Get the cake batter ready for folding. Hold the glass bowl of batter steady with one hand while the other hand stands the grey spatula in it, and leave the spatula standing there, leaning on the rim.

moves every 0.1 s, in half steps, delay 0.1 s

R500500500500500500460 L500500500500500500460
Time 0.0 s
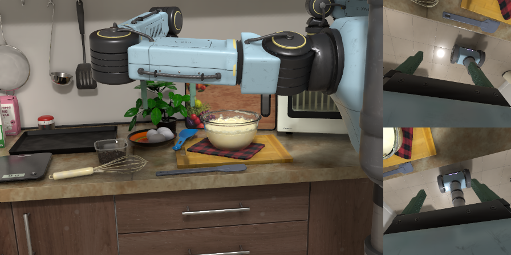C516 R583570580499600500600501510110e656524567 L481575554500600501599500510110e461531483

R496502502500502502460 L500504502500504500460
R492504507500504504460 L500510506502510498460
R485508513502508506460 L501518512506518496460
R477514518503512510470 L501526518508528493463
R473516520503514512500 L501530522508532493500
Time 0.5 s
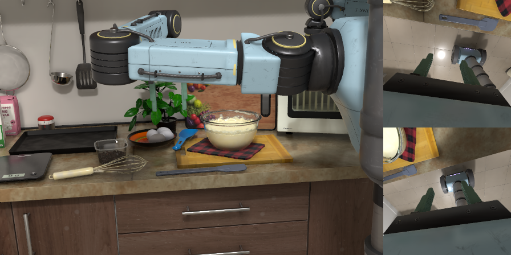C516 R580571582496600501600504505059e656525567 L481578556502600503600498500059e461532483

R473516522503516512500 L503532522510534493500
R474516524505516514500 L503532522510534493500
R471516522505516514500 L501532520509534491500
R473514522503516512500 L503530522509534491500
R474516524503516512500 L503530522510534493500
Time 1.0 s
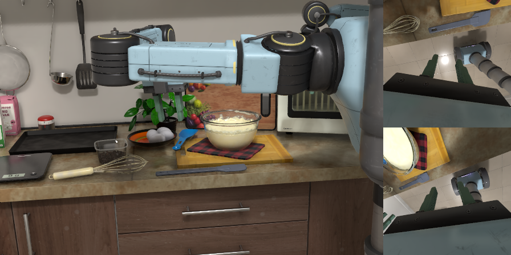C516 R573575588484599505598516490051e654529567 L482587562511599509594493467044e461533484

R474516524505514514500 L503530522508534493500
R471516522505516514500 L503532522510536493500
R471514522503516514500 L501532520510534493500
R473514522503514514500 L501530520510534493500
R475516522503514512500 L503530520510534493500
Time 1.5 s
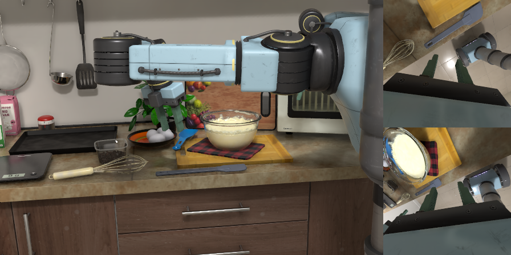C516 R565580595474596511593528477051e652533567 L482595567521597512578491438044e462535487

R475518522505516512500 L503530520510534493500
R473518522505516514500 L503530520508534493500e508500526
R473518522503516514500 L503530520508534493500e506500528
R477520522503516512500 L503530520510534493500e508504530
R477520522505516512500 L503532520509536491500
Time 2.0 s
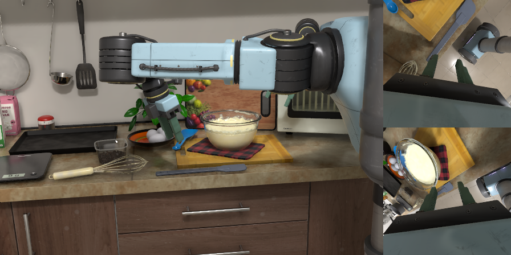C516 R558585601465592519585540464051e649537567 L483604573531595511553493415044e463535494

R475520522505514514500 L503530520509536491500
R477520520503514514500 L503530520510534493500
R479522519503516512500 L503530520510532493500
R479522517503514512500 L501528518510532493500
R483518515503510510500 L501524516508526495500
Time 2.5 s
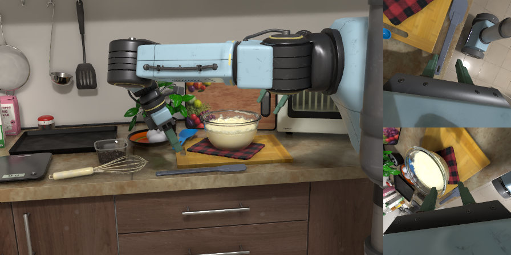C516 R552591606458586527573550454051e646542566 L484612578540591507522498403044e466539503

R489514511502506504500 L501520512504514498500
R494508506 L501512508502506500500
hold
R500500500
hold
L500500500
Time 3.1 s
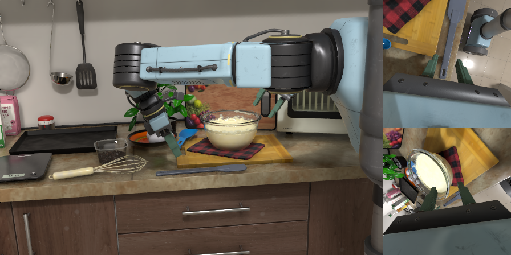C516 R550593608456585530570553452051e644545566 L484616580542590506512500401044e468541508

R496508504 L500510500
R493520509 L500526498
R489532511 L502540498
R485538513 L504550500e509512513
R483538513 L504550500
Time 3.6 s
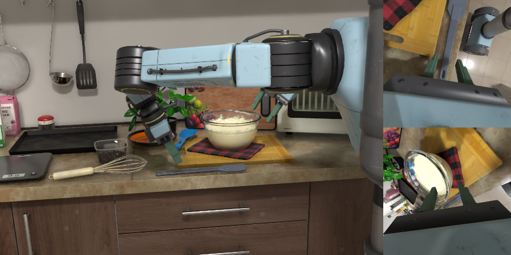C516 R548598610457585530570553452051e642547565 L484622580542590506512500401044e468543509

R483532513 L504544500
R489524509 L504532498
R492512505 L502518500
R496508502 L500510500
hold
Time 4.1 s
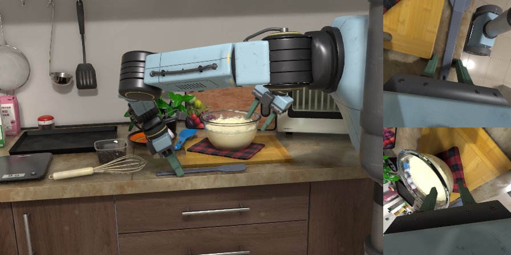C516 R545605612457585530570553452051e635550563 L485631580542590506512501401043e470547512

hold
hold
R500500502
hold
hold
R498500504
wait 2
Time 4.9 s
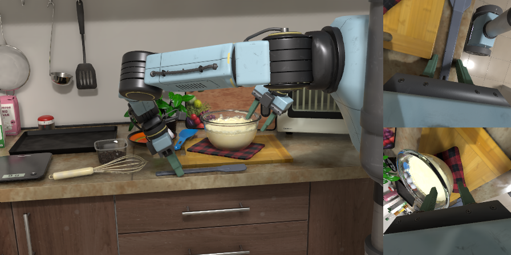C516 R545605613457585530570553452051e635550562 L485631580542590506513501401044e470547512

R500502500500500500460 L500508500498500500460
L500508500498500500460
L502508498498500500462
hold
hold
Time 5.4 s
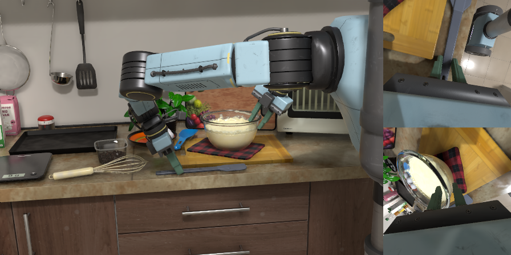C516 R545605613457585530570553452020e635550562 L485631581542590506513501401022e470547512

R500500500 L502508494
hold
R500500500500500500496 L502494494
R500500500500500500505 L502472494
L500438500500500506500
L500414500499500514500
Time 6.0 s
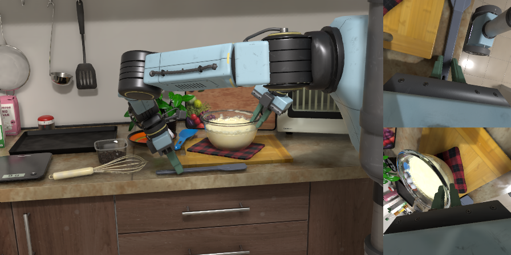C516 R545605613457585530570553452014e635550562 L485628580542590505513500401021e470546511

L504402500497500518500
Re500500502 L504398500497500520500e493450486
L504398500497500520500
L506398500495500520500
L506398504495498520500
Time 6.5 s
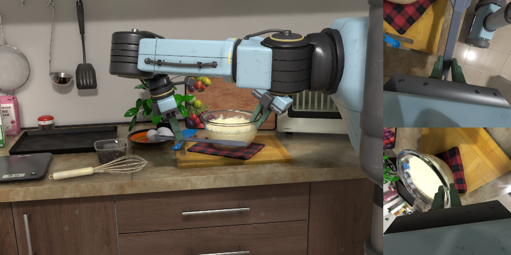C516 R545605613456585530570553452014e635550563 L486602580526596504513501401021e467534506

L509398507497496520500
L509404511495490522500e516454523
L507410520494482524500
L508424528494476524500
L510444531493474522500
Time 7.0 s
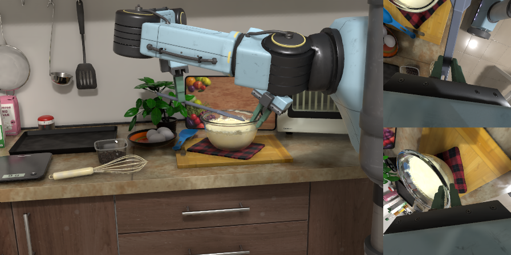C516 R545605613457585530570553452014e635550562 L488575583506600501521500402021e470522510

L512460537493474522500
L515470541493474522500
L515482541493472516500
L509496542497470510500
L504504534498476504500
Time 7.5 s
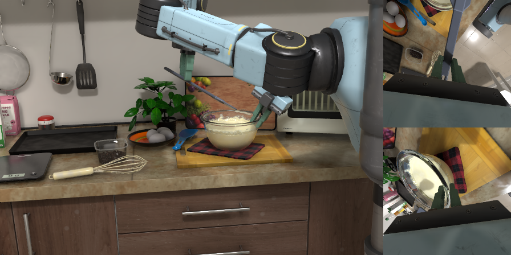C516 R545605613457585530570553453014e635550562 L491564593486599493546500411021e482515525

L502504524500484500500
L501502514500490500500
L500502504
hold
hold
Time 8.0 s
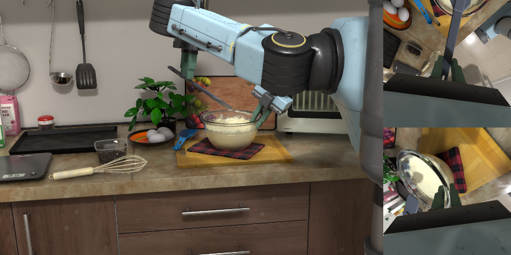C516 R545605613457585530570553452014e635550563 L492565599486598490558500419021e488515532

L500500500
hold
hold
R500500498
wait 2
L506512504500500502500
L511528507498500504500e511504511
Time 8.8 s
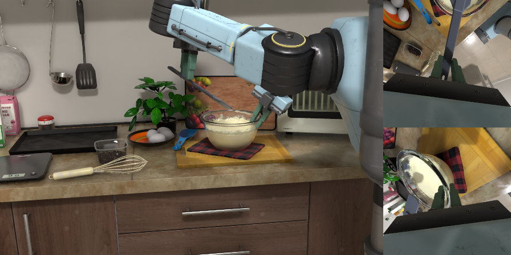C516 R545605613457585530570553452014e635550563 L492565599486598490558500419021e487515531

L519546513496500506500e520510523
L525558518494500506500e528520530
L527564518495500508500
L525560518497500508500
L523556517496500506500
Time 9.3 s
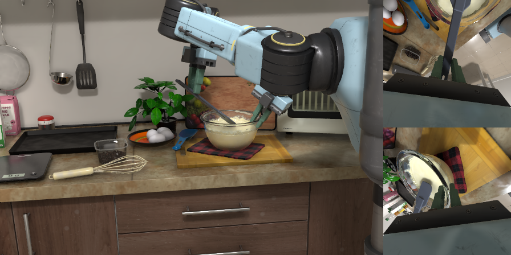C516 R545605613457585530570553452014e635550563 L497578603480597486558500419021e493519538

L521552515496500504500
L515544511
L508538505502500498500
L502526502504500496500
L500514500504500496500
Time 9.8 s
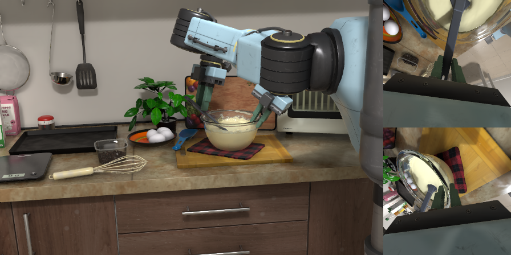C516 R545605613456585530570553452014e635550563 L502592606477596484558500419021e499527543

hold
L500504498
hold
hold
L500502498498500500523
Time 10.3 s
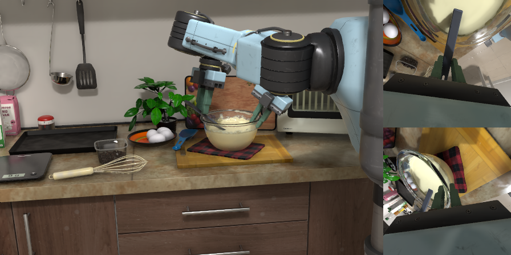C516 R545605613456585530570553453014e635550563 L502593606479597486558501419021e498527542

hold
hold
hold
hold
hold
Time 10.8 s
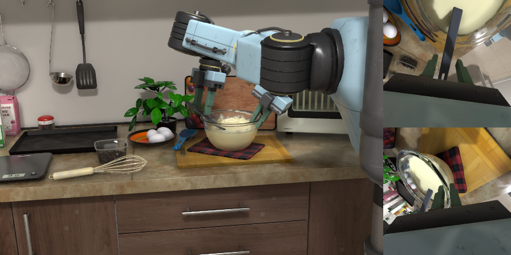C516 R545605613456585530570553452014e635550563 L502594606479597486558500419044e498528543

R500500498500500500530 L500490500
L498478498
L495458492e493470490
R502498500 L493444486e487464485
R506490498 L488436477
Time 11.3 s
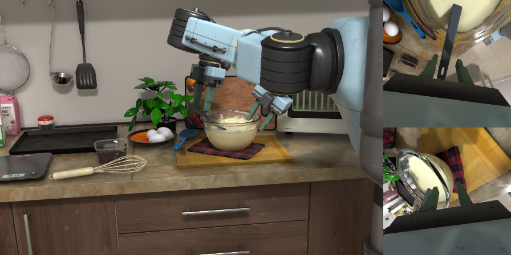C516 R545605613456585530570553452044e635550563 L502589605479597486558500419044e497525542

R512480493 L482440465
R523462484 L477446455
R534448476 L475452452
R544444471 L475458450
R548446467 L475466452
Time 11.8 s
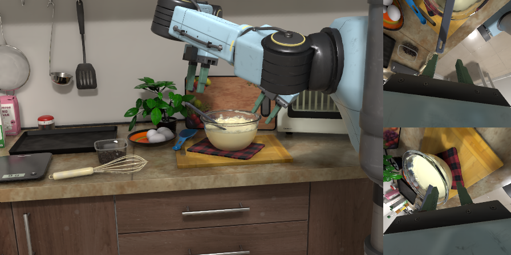C516 R550597609456585530570553453044e643546565 L497573596479597486558501419044e488517532

R550452465 L482476463
R548460467 L488486477
R538472475 L495494490
R525484484
R512492493 L498500500
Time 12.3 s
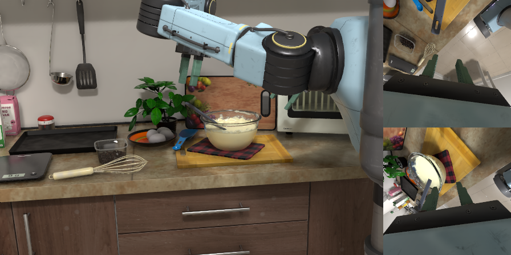C516 R562585601456585530570553453044e659539568 L493567587479597486558501419044e481515524

hold
hold
hold
hold
hold
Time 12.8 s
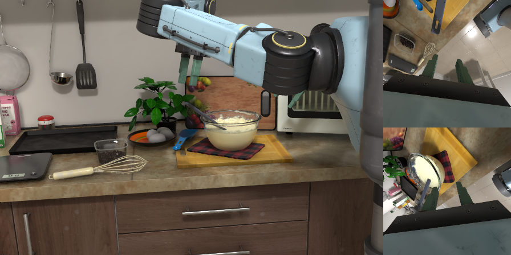C516 R564584600456585530570553452044e661539568 L492567587480597486558500419044e481515524

hold
hold
hold
hold
hold
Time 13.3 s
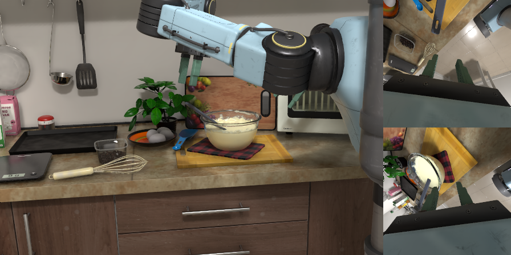C516 R564584600456585530570553452044e661539568 L492567587480597486558500419044e481515524

hold
hold
hold
hold
hold
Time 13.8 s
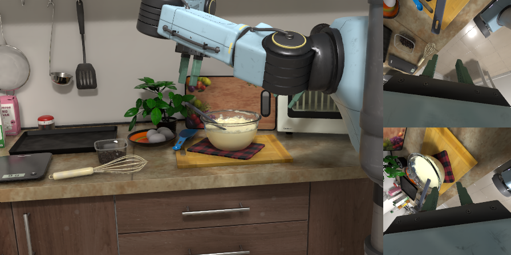C516 R564584600456585530570553452044e661539568 L492567587479597486558500419044e481515524

done
